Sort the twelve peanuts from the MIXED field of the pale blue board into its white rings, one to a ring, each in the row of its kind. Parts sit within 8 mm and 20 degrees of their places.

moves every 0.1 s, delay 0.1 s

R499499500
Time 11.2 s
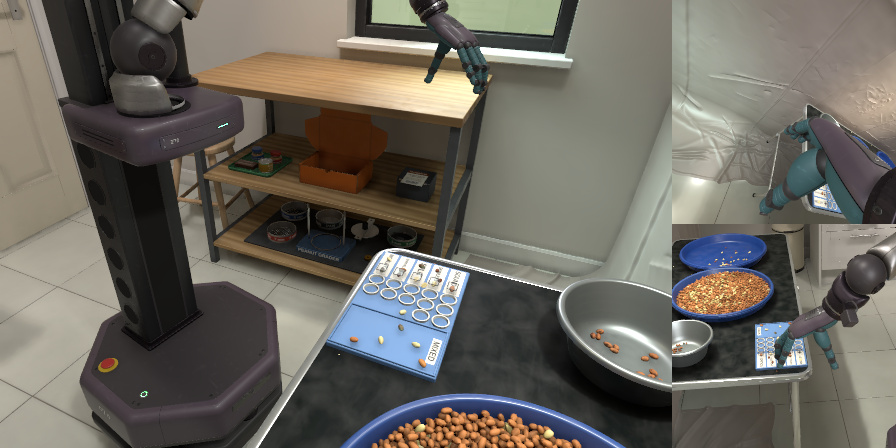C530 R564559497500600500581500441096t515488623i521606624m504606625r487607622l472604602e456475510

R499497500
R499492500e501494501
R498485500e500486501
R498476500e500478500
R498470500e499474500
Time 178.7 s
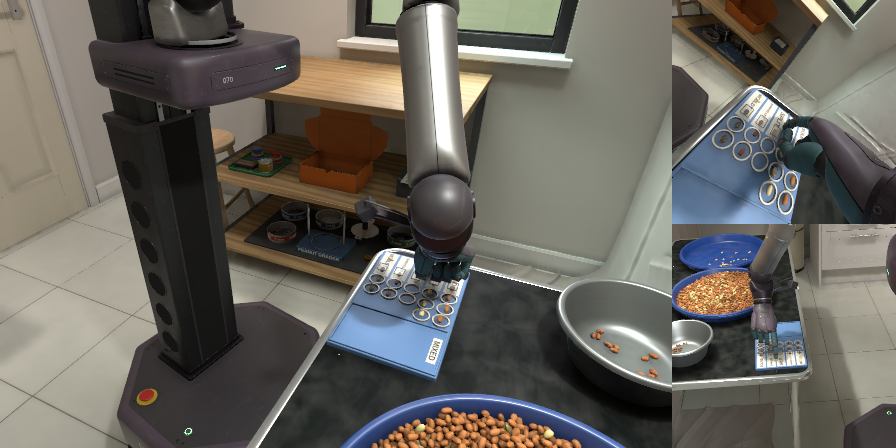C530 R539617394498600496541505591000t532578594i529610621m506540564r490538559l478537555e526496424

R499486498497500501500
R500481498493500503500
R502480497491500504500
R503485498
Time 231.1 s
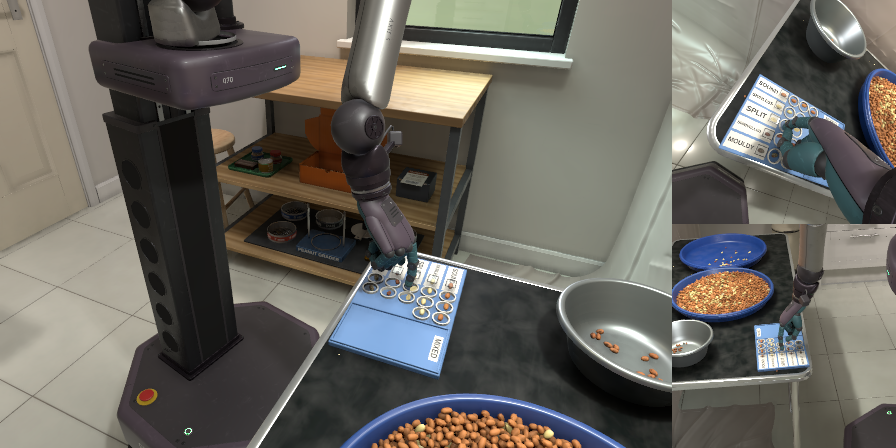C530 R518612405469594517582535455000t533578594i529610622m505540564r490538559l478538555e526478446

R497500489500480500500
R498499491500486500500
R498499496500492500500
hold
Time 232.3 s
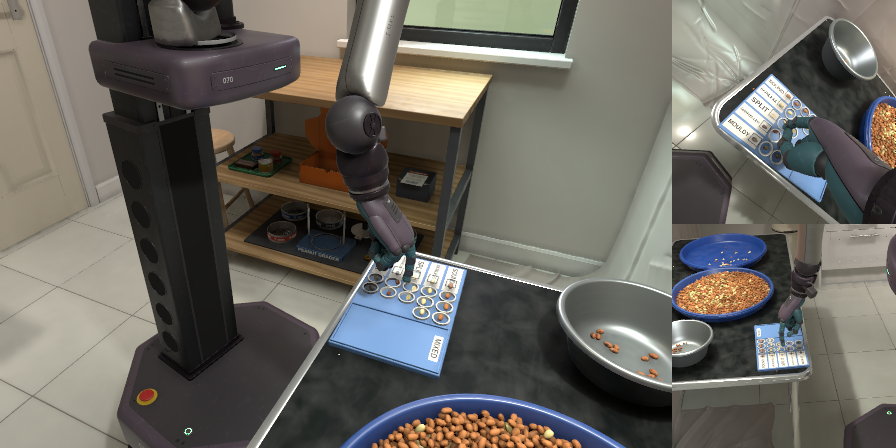C530 R515609401466594510589535472000t533578594i529610622m505540564r490538559l478538555e526477444

R456499494500495500500e503514487
R458499494500496500500e503514486
R466499495500497500500e503512489
R479499497500498500500
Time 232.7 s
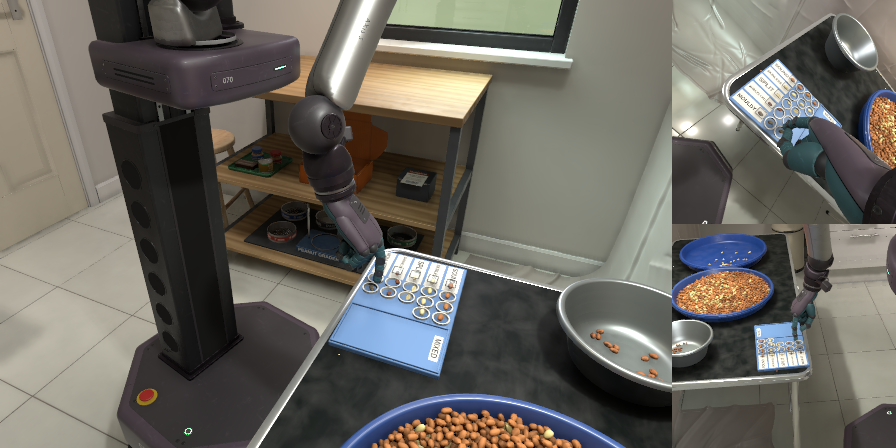C530 R501608399466594509591535476000t533578594i529610622m505540564r490538559l478538555e527481439

hold
R495500500
hold
hold
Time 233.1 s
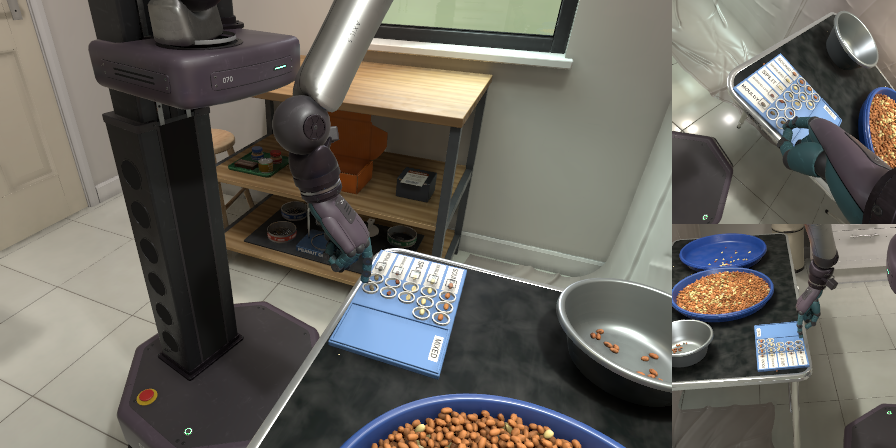C530 R498608399466594508591535477000t533578594i529610622m505540564r490538559l478538555e527482438

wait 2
R501503503500502500500
R502507506500503500500
R501508506500503500500
R501507503
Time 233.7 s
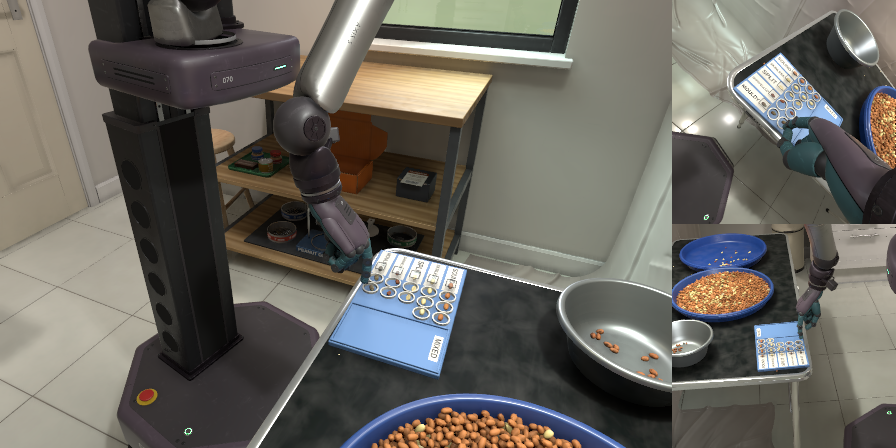C530 R499610400466594509590535475000t533578594i529610622m505540564r490538559l478538555e527483439

R500504501500501499500
R499502500500501499500
R499501502500504499500
R500501503500508500500
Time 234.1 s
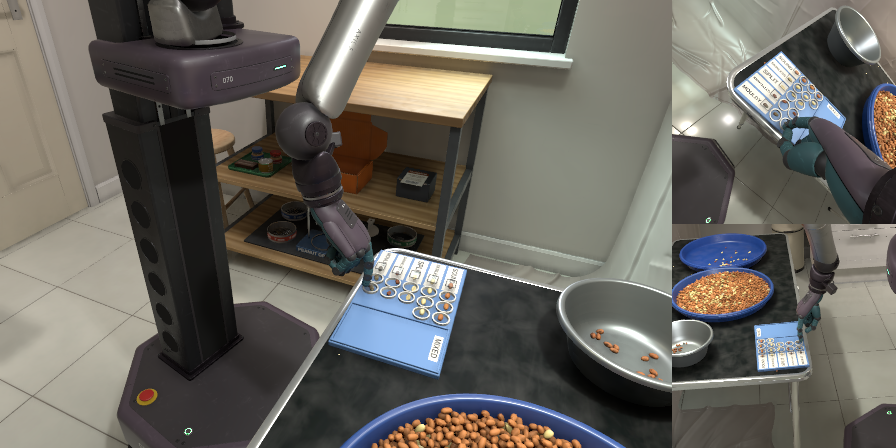C530 R499611401466594510590535474000t533578594i529610622m505540564r490538559l478538555e527484439

R501501505500511500500
R501501505500512500500
R501501505500512500500
R502500505500512500500
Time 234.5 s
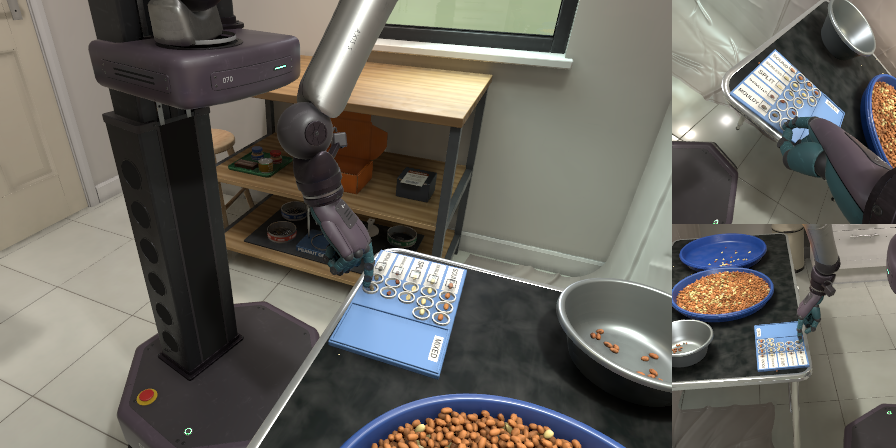C530 R500612402468594514586535463000t533578594i529610622m505540564r490538559l478538555e527483439

R502500506500512500500e500496507
R502499505500511500500e499496505
R501499504500508500500e500498506
Re499498501
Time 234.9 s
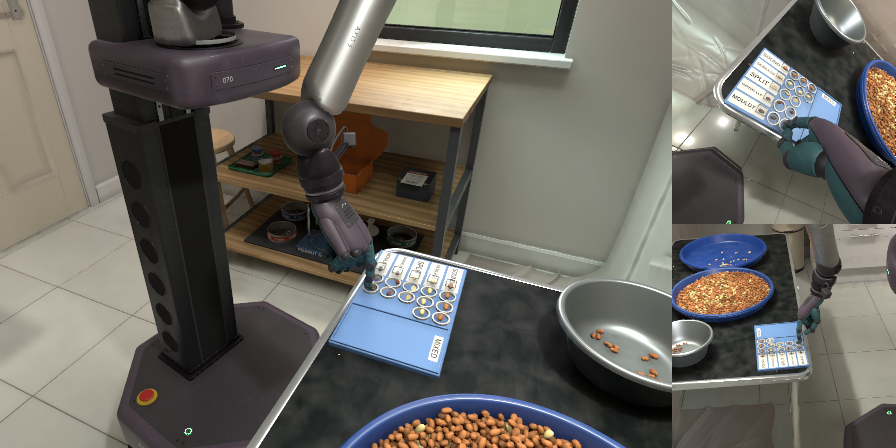C530 R501612404470594518581535452000t533578594i529610622m505540564r490538559l478538555e527482441

R499499501
hold
R498497500
R498494500
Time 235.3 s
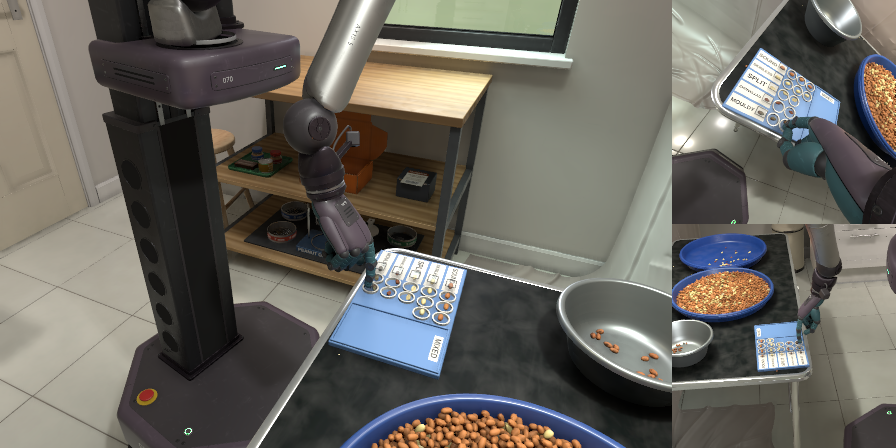C530 R501612405470594518579535450000t533578594i529610622m505540564r490538559l478538555e527481441

R498492500
R499491500500500499500
R501494501498498496500
R504499501496494493500
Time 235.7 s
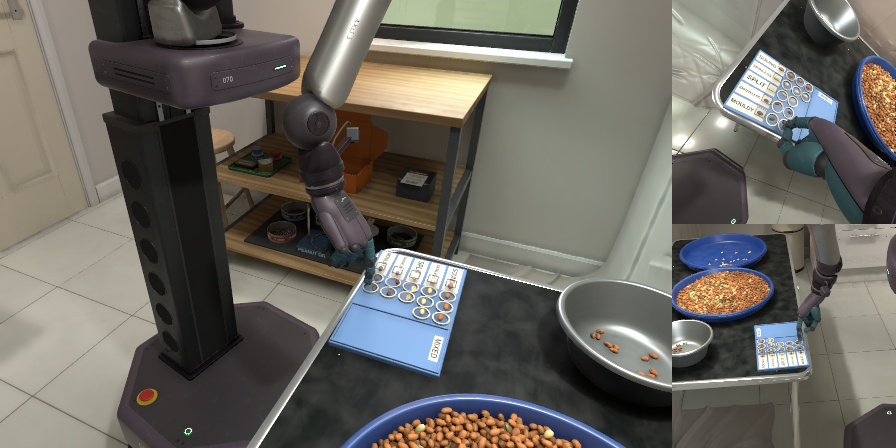C530 R501610405470594518580535450000t533578594i529610622m505540564r490538559l478538555e526479441

R508504501494490489500e509526514
R511507500492487485500e511535513
R513508499492486483500e510540508
R513509499492486482500
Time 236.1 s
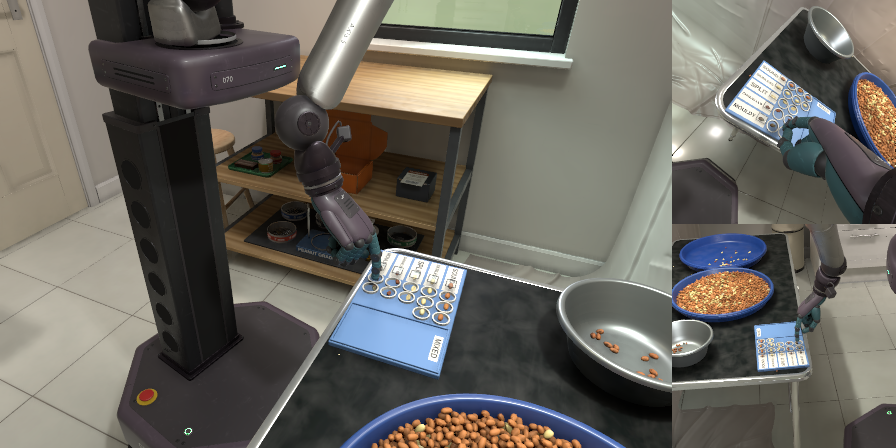C530 R504611405481598509588521458000t533578594i529610622m505540564r490538559l478538555e529488446

R512508498494488484500
R509506499495491488500
R506503499497494492500
hold
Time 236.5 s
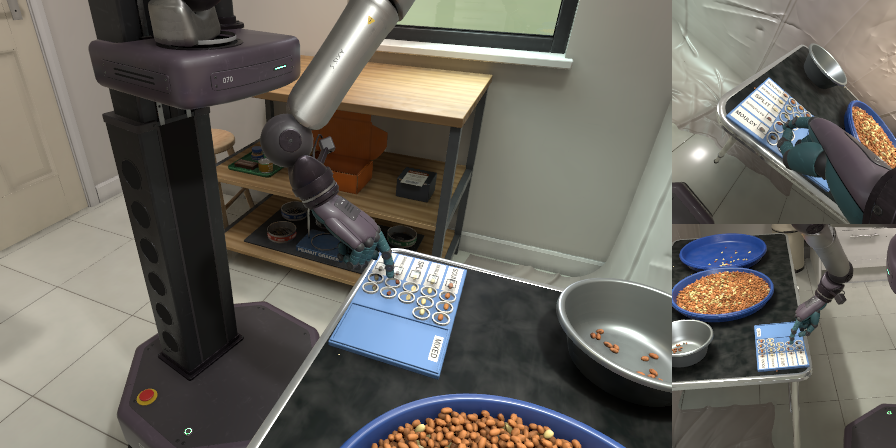C530 R509613404497600500595503469000t533578594i529610622m505540564r490538559l478538555e531498445

R500500500500499498500
hold
hold
hold
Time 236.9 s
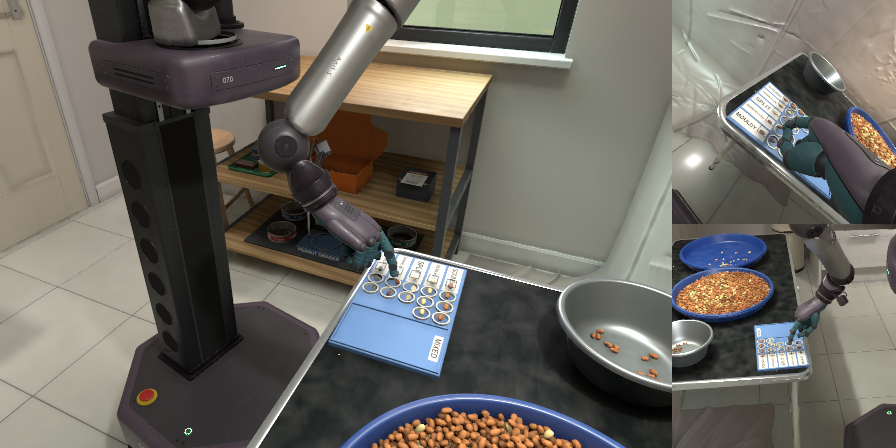C530 R510614404499600500596501471000t533578594i529610622m505540564r490538559l478538555e531499444

hold
R504503501
R508505502
R507507502
R504507501
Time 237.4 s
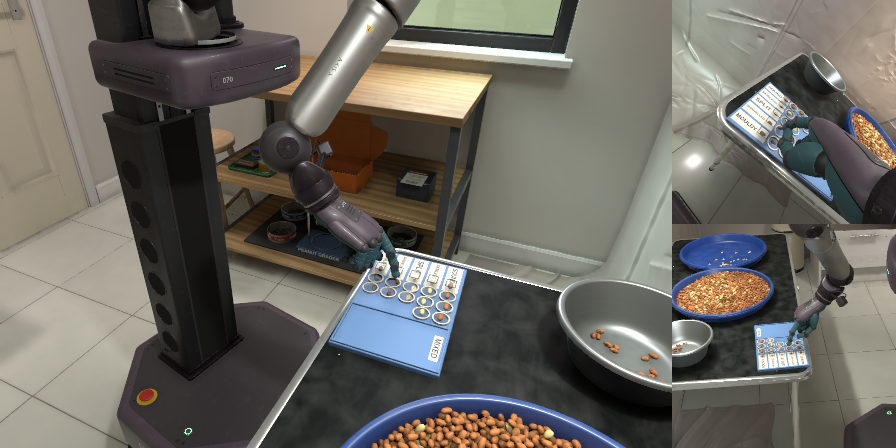C530 R511615404499600500596501471000t533578594i529610622m505540564r490538559l478538555e531499445

R501506500
hold
hold
hold
